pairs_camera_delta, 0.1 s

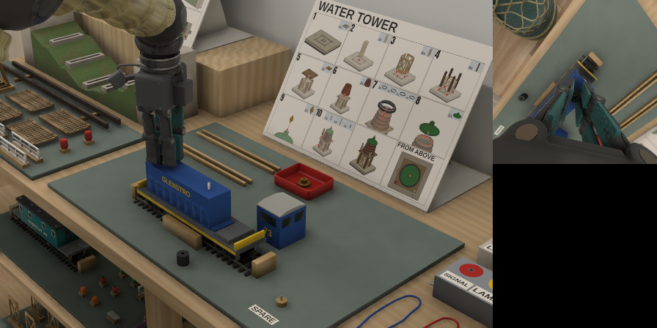R -135 -22 1359, 0 88 47, 39 -43 82, 14. Camera 734, -1 -89 -46

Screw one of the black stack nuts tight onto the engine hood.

position x=-1 y=+0 z=+0 rotation rx=-0.5 ry=+23.5 rz=+12.2 grip=-14
